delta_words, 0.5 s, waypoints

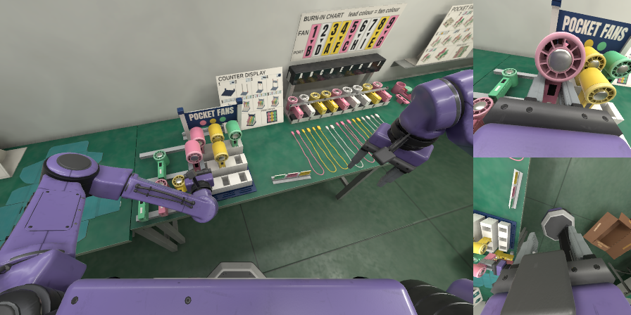R 330 388 235, 0 100 0, 71 0 -71, 64. L -159 573 396, -28 12 95, 96 3 28, 30. Base. Head 0 54. Camera 761, 0 81 58, 100 0 0

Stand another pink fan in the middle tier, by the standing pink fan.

R right 0 tipaway 0 L right 14 down 14 away 39 tipaway 7 cw 1 close 30 B500500500
